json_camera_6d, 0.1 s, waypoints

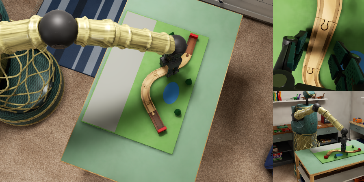R 147 -109 1468, -3 29 96, 43 87 -25, 54. Camera 1409, 4 -29 -96
{"arm": {"position": [0.147, -0.109, 1.468], "rotation": [0.902, -0.405, 0.149, 0.431, 0.867, -0.249], "gripper": 0.054}}

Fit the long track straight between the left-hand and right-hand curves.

{"arm": {"position": [0.143, -0.121, 1.433], "rotation": [0.902, -0.405, 0.149, 0.431, 0.868, -0.249], "gripper": 0.054}}
